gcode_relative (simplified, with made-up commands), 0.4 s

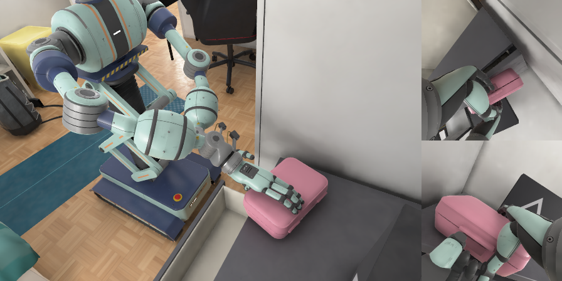R 803 -219 752, 40 3 -92, 91 -14 39, 96, tips 16 -36 106, 21 133 104, 4 135 104, -12 134 102. L 721 -154 776, 84 -18 51, -49 15 86, 44, tips 15 -17 124, 21 -76 125, 4 -76 125, -12 -76 121. Camera 923 -615 1385, -43 57 -70, 85 51 -10

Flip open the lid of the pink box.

T1 G91 G1 X-6.9 Y1.6 Z-21.3
T1 M100 (index) 0.1 -3.4 2.5
T1 M100 (middle) -0.5 -4.7 2.9
T1 M100 (ring) -1.2 -3.3 1.5
T2 G91 G1 X0.0 Y0.0 Z0.0 A0.0 B0.0 C0.0 S43.1
